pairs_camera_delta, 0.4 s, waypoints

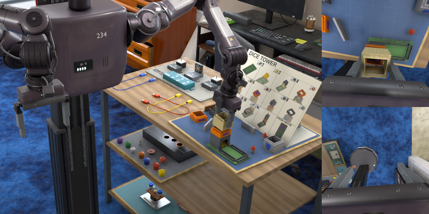R -311 52 1258, -2 88 48, -85 24 -48, 110. L 247 53 1859, -8 84 54, 60 47 -65, 57. Base. Camera 1861, 2 -88 -48

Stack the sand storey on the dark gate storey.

R: position x=+0 y=+0 z=+0 rotation rx=+0.0 ry=+0.0 rz=-0.1 | L: position x=-2 y=+6 z=+1 rotation rx=+0.0 ry=+0.0 rz=+0.1 grip=-3 | base forward=+0 left=+0 turn_left=+0.0
